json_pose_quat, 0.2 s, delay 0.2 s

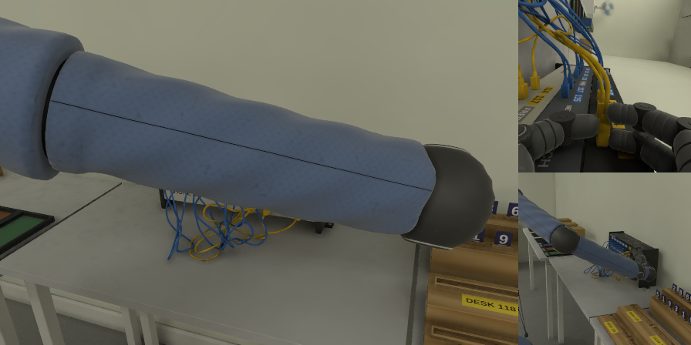R 799 -450 186, 19 98 7, -5 -6 100, 6, tips 0 -16 158, 15 11 158, -15 14 160. Base. Camera -198 -680 624, 87 29 -39, 30 -95 -4
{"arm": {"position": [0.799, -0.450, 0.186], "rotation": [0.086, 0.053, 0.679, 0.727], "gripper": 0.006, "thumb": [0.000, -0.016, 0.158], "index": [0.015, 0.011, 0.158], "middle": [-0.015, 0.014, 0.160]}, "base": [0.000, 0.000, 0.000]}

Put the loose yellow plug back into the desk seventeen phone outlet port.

{"arm": {"position": [0.801, -0.449, 0.186], "rotation": [0.085, 0.052, 0.679, 0.728], "gripper": 0.023, "thumb": [0.000, -0.023, 0.159], "index": [0.015, 0.021, 0.160], "middle": [-0.015, 0.023, 0.160]}}
